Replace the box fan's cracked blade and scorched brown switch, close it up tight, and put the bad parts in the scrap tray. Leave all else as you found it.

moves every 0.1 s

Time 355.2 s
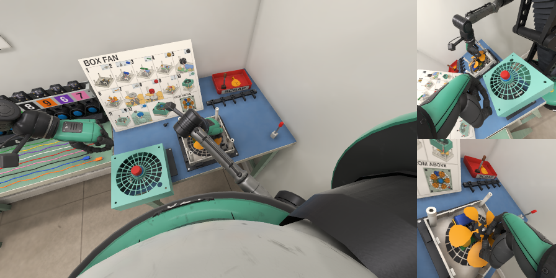C559 R498636331492600495568509573005t518532606i518562608m507544574r490540566l479539560e547600257 L416614307500600500404500471000t517461605i519449607m507457569r490459561l478460555e375532230 E485559

hold
R501490500
R501481501500499500500 Li500502499
R503480505501494499500 Lt500498499
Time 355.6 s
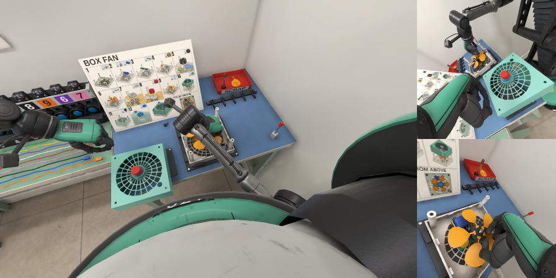C559 R498631331492600495566509574005t518532606i518562608m507544574r490540566l479539560e547600258 L416614307500600500404500471000t517461605i519449607m507457569r490459561l478460555e375532230 E485559

R505484508502490497500
R507484510503486497500 Lt500498500
R509483511504484497500
R513483510503484497500
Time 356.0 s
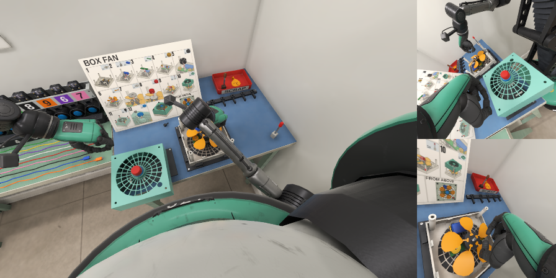C559 R502624336498600498550502587005t518532606i518562608m507544574r490540566l479539560e552600261 L416614307500600500404500471000t517461606i519449607m507457569r490459561l478460555e375532230 E485559

R517484508502484497500e528498507
R525484505502484498500
R531483502501483500500
R534483499500483500500
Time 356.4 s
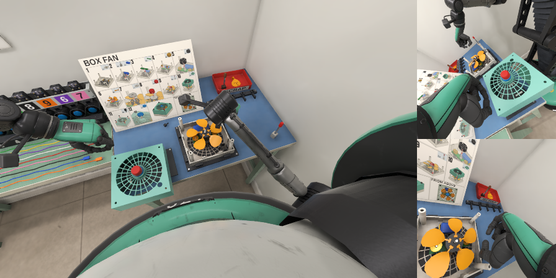C559 R513617338500600500527500596005t518532606i518562608m507544574r490540566l479539560e566599262 L416614307501600500404500471000t517461606i519449607m507457569r490459561l478460555e375532230 E485559

R534484498500484500500
R527487499500487500500
R519490499500491500500
R510495500
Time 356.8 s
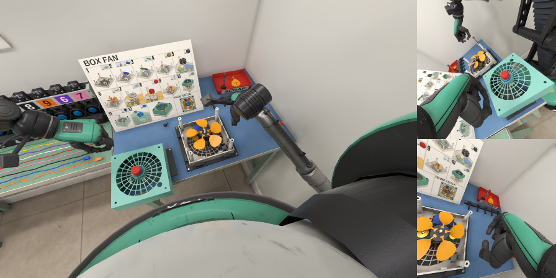C559 R524612337500600500510500599005t518532606i518562608m507544574r490540566l479539560e579595259 L416614307500600500404500471000t517461606i519449607m507457569r490459561l478460555e374532230 E485559

R503498500500499500500
hold
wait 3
Li500501499 E502500
E513498
